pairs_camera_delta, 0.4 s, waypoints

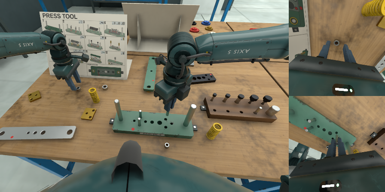R 84 35 460, 1 67 74, 76 -48 43, 8. L -319 -55 628, 0 67 74, -9 74 -67, 42. Base. Head -5 48. Camera 1321, 0 -67 -74

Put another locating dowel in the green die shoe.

R: position x=+0 y=+12 z=+12 rotation rx=+0.0 ry=+0.0 rz=+0.1 grip=-8 | L: position x=+0 y=+0 z=+0 | base forward=+0 left=+0 turn_left=+0.0
